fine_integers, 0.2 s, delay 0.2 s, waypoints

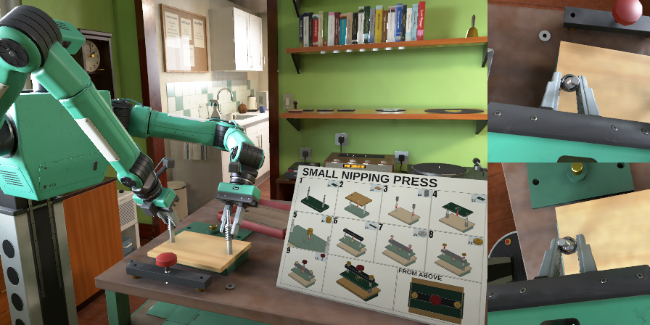R 449 59 101, 0 57 -82, 100 2 1, 22. L 638 65 101, 0 -57 -82, -100 -1 0, 22. Base. Camera 1148 -758 483, -48 85 -21, 88 48 -3
44861,5857,10088,-18558,-18907,-5901,2195,63798,6454,10081,18860,-18709,5839,2194,0,0,0

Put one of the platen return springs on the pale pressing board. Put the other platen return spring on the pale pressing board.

44861,5857,6288,-18587,-18921,-5903,1890,63798,6454,6081,18910,-18663,5881,1842,-17,-14,-2
